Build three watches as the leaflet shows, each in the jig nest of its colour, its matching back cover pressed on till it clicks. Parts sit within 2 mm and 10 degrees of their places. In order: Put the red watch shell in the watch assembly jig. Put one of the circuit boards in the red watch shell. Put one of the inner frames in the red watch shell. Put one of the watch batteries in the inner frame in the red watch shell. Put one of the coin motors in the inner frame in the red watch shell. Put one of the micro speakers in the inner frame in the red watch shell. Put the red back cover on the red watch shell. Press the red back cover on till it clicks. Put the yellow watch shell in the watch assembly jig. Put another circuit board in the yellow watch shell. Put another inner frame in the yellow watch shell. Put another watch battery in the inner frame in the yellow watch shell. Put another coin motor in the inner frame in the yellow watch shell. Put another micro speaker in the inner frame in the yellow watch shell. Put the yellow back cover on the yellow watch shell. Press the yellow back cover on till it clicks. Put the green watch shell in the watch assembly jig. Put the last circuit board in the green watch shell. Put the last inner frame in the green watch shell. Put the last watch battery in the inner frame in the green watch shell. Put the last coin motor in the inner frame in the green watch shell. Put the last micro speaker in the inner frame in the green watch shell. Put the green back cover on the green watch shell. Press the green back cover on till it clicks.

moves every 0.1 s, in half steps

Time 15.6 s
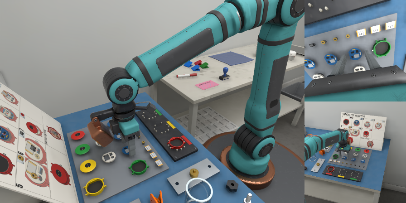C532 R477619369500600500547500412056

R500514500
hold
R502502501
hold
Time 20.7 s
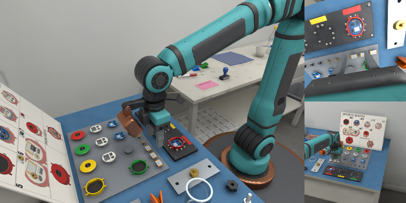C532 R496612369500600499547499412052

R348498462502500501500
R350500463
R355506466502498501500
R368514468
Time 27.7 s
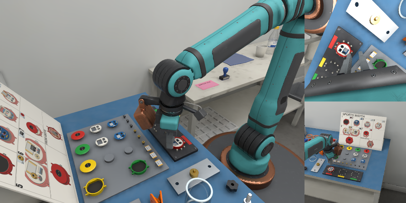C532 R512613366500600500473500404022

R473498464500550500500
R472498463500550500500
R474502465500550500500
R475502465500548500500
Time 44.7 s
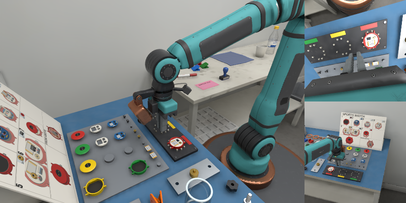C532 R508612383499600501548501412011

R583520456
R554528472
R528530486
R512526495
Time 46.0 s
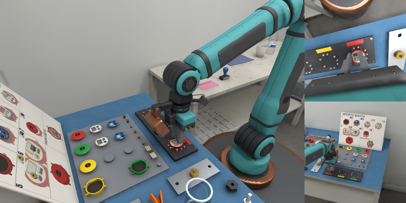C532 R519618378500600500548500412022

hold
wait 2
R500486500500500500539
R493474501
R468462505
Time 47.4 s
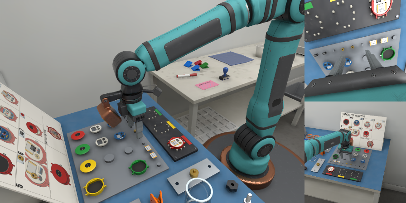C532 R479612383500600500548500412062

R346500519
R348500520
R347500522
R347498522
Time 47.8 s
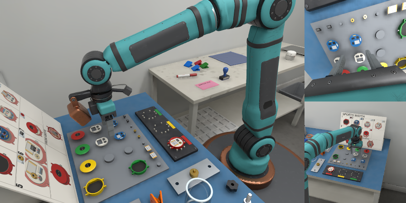C532 R455612386500600500548500412062

R348500520
R355508519
R370518518
R405532512
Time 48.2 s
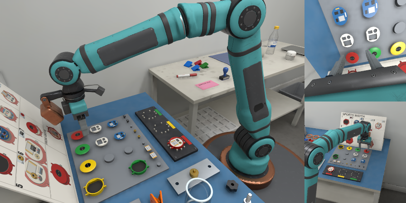C532 R433614389501600500548500412062

R442540507
R475538505
R492530502
R500520500
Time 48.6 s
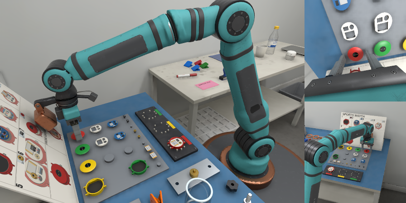C532 R427619389500600500548500412062

R501514498
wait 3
R502498501
hold
hold
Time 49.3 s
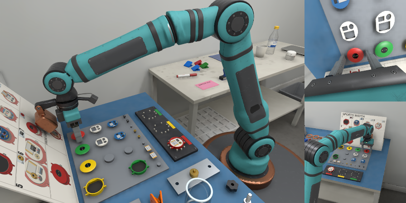C532 R427621389500600500548500412062

R502498501500500500484
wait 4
R501498498500500500497
hold
hold
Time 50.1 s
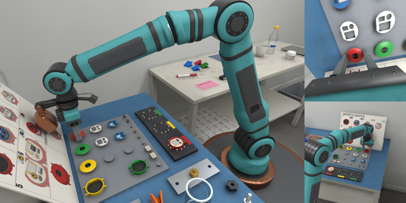C532 R427621389500600500548500412048

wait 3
R503498499
hold
hold
R503486499
R507472499
R525452495
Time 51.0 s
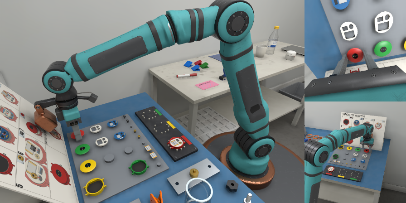C532 R428619389500600500548500412048

R552440492
R590446485
R622464480
R644482478
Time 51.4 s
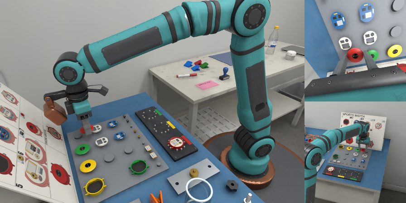C532 R441612387500600500548500412048

R654492477
R656496478
R657498476
R657498476
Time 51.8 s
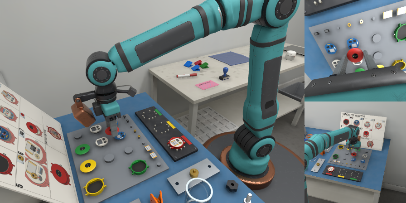C532 R465612383500600500548501412048

R657498476
R657496476
R657498476
R658498477
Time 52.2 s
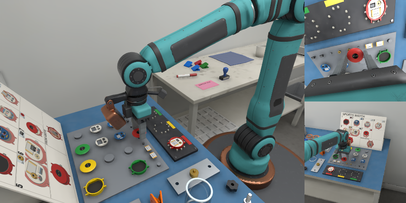C532 R489612379500600501548501412048

R656498478
R648502478
R636506480
R603518486
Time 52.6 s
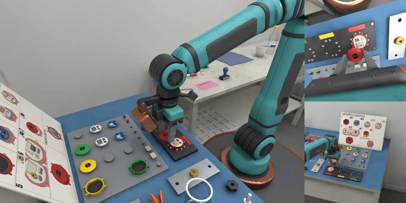C532 R512613376500600501548501412048

R569528490
R536530497
R517526498
R507516499
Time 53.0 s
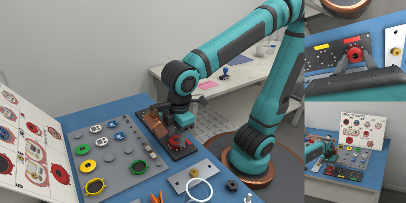C532 R518617375500600500548500412048

R504510500
hold
hold
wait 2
R499498502501500503500
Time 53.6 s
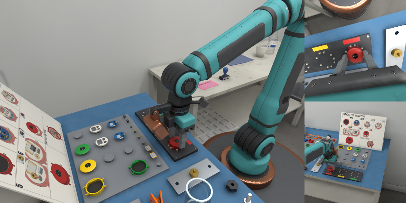C532 R518618375500600500548500412048

R499498502502500505500
hold
hold
hold
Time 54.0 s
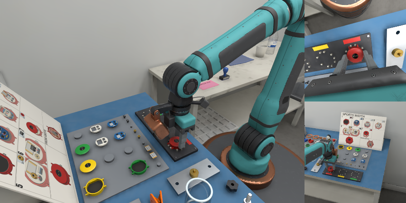C532 R518618375498600501548502412048

hold
hold
R502498501500500500508
hold
hold
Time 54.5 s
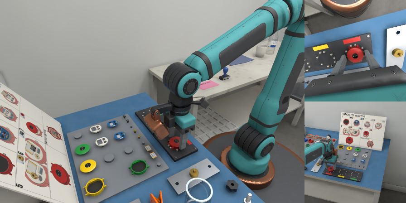C532 R518618375498600501548502412056

hold
R502496501
R502494501
R502490501
R502486501
R502486501
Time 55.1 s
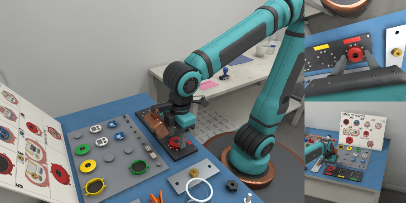C532 R518617375498600501548502412056

hold
hold
hold
hold
R500500500500500500460
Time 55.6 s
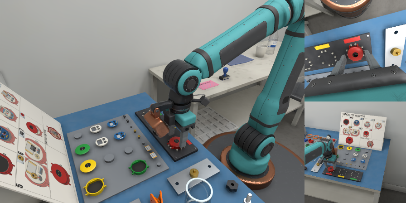C532 R518616375498600501548502412055

R500504500500500500460
R500508500500500500461
R502512501
R502514501
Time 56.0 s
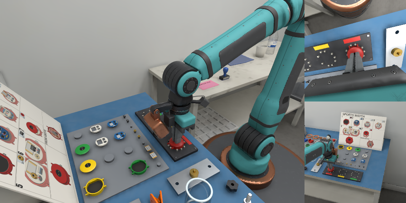C532 R518617375498600501548502412004

R502516501
R502520501
R502524501
R502526501
R502522501
R502516501
R502508501
R502498501
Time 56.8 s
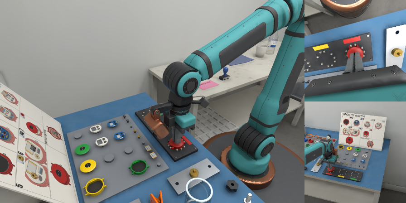C532 R518618375498600501548502412004

R502488501
R502480501
R502474501
R502478501
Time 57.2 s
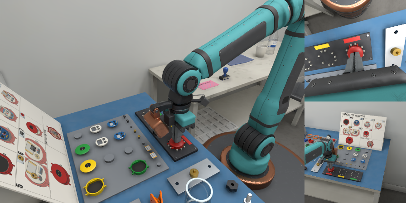C532 R518616375498600501548502412004

hold
hold
hold
R495490497500500500540
R485482490500500500540
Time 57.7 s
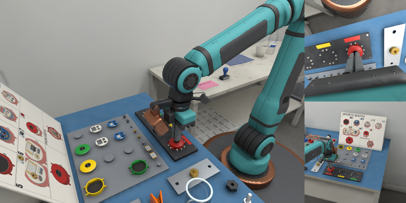C532 R518614375498600501548502412004

R460480474500500500540
R433484455500500500540
R405490437500500500522
R384494424
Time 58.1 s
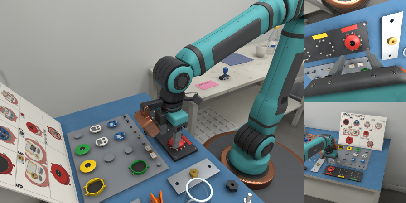C532 R509612369498600501548502412066

R374496418498500499500
R371498414
R370498413
R370500413
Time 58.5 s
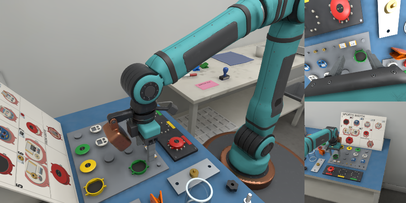C532 R489612356499600501548501412066

R369498415
R370500416
R376502419498500499500
R388510426
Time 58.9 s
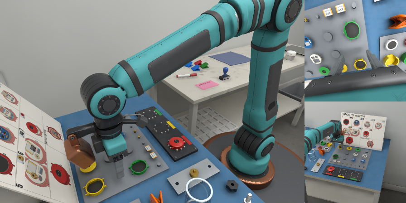C532 R469612343499600501548501412066

R414520444
R445528463
R473528483
R489522494
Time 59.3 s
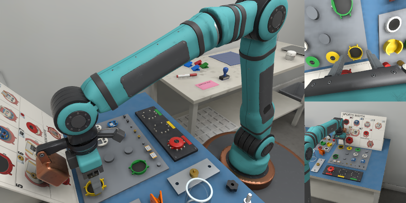C532 R457616335500600500548500412066

hold
hold
hold
hold
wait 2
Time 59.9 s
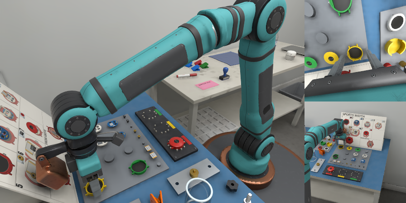C532 R457618335500600500548500412066

hold
R501496503
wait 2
R501506503
R502514501
R502518501
R502514501
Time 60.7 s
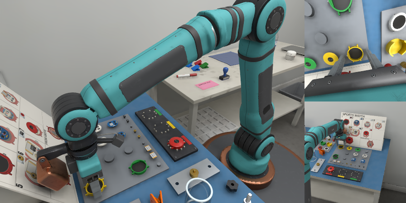C532 R457619335500600500548500412066

hold
hold
hold
hold
R501498503500500500481
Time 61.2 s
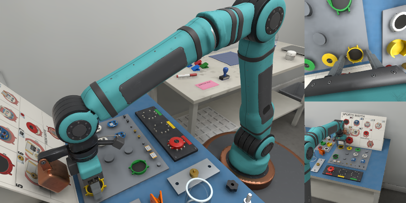C532 R457620335500600500548500412066

hold
R502496501
hold
hold
R502496501500500500497
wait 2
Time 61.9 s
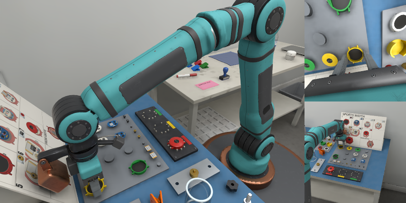C532 R457620335500600500548500412049

R501486503
R502472505
R513448518
R530432537
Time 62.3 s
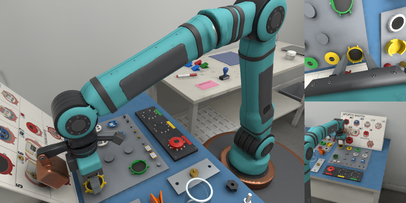C532 R458616336500600500548500412049

R554438568
R576458596
R590480615
R597490623
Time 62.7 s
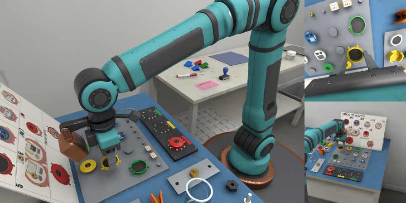C532 R469610350500600500548500412049

R601496625
R600498625
R601498625
R601498625
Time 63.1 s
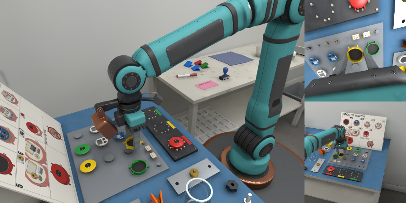C532 R484610369500600500548500412049

R600498625500502500500
R600498622
R596504618
R587512608
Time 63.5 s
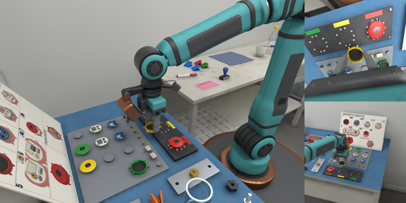C532 R499610388499600499547500412049

R565528582
R543538552
R521538525
R508532511
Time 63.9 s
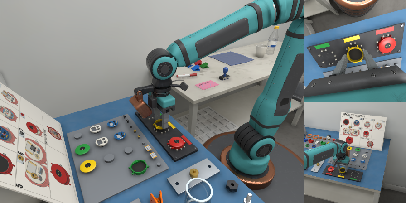C532 R506616397500600500547500412049

R504522505
R504514502
R502508501
R503504499
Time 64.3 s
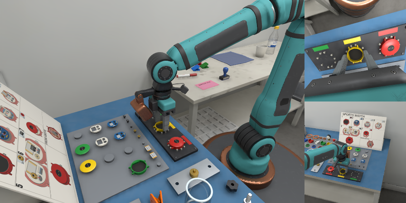C532 R506618397500600500547500412049

hold
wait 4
R500500500
hold
hold
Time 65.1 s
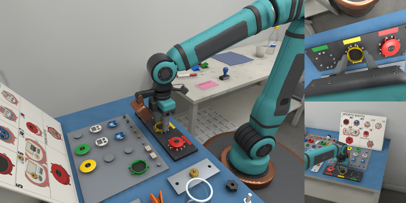C532 R506619397500600500547500412049

R503498499500500500512
hold
R502496501
R502496501
hold
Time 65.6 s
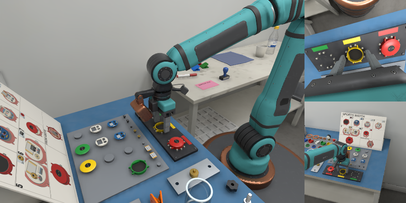C532 R506619397500600500547500412061

hold
R500488500500500500495
R496476498
R474464493
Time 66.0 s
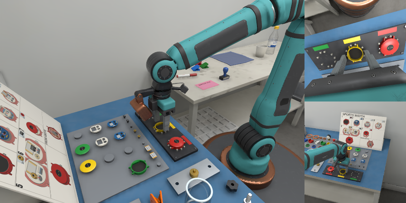C532 R506617397500600500547500412056

R448458486
R412466478
R386478471
R368490466
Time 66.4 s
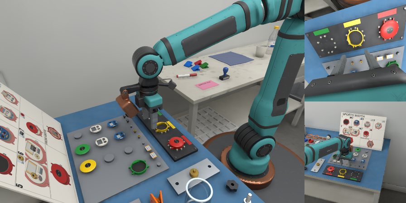C532 R492612393500600500547500412056

R363498463500498500500
R368508466
R383518469
R415532477
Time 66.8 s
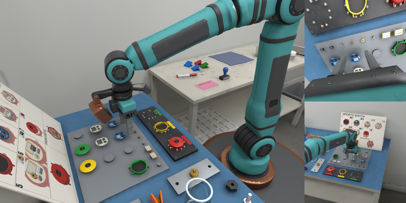C532 R472614388501600500548500412056

R449538486
R478536495
R494530499
R500520500
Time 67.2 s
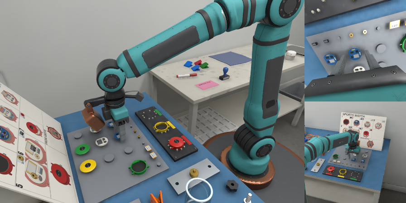C532 R467619387500600500548500412056

R500514500
hold
hold
hold
hold
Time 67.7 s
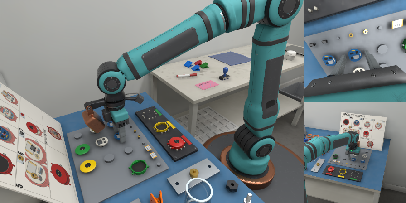C532 R467621387500600500548500412056

R502498501500500500480
hold
hold
hold
R501498498
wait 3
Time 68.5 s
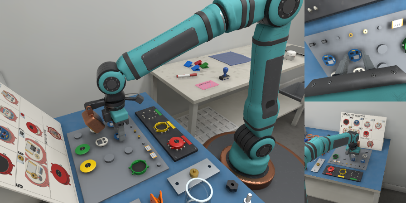C532 R467621387500600500548500412039

R502486501
R505474503
R522456505
R546444511
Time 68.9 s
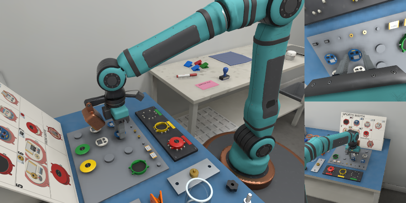C532 R468617387500600500548500412039

R581450519
R612464529
R632482533
R642494536
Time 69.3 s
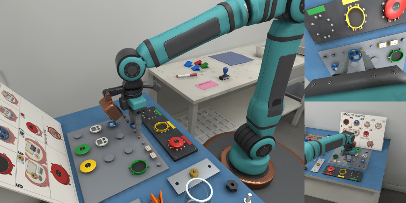C532 R485612391500600500548500412039

R638502534
R624508531
R595518522
R562526516
